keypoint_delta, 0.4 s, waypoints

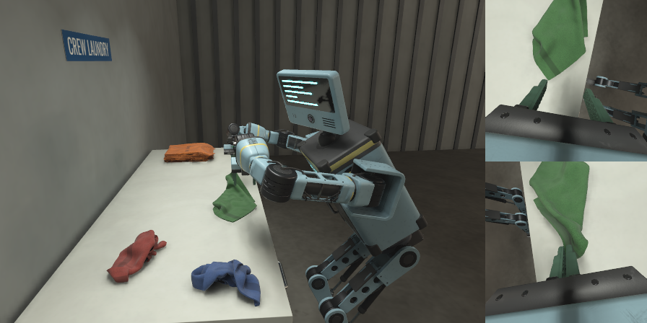R -57 561 1735, 2 86 -50, -100 -1 -6, 3. L -1 493 1306, -2 92 39, 100 0 5, 70. Base. Camera 1489, -1 29 96, 100 2 0

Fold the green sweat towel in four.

R505452482496494490505494490 L505510485499481537499481537 B500500500
